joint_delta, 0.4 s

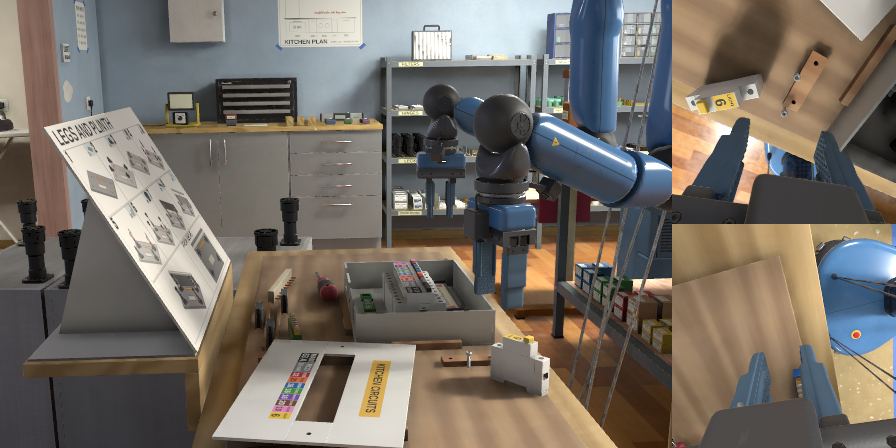R joints 2 -9 123 0 -113 92, 364 -226 116, 0 0 -100, -100 7 0, 29. L joints 22 -2 115 0 -114 -5, 389 340 116, 0 0 -100, 29 -96 0, 59. Torso joints 806. Base. Camera 645 1301 414, -4 -98 -20, -100 5 -1

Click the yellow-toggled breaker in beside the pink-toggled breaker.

R501500500500500499500 L606519476498509614500 B500500500
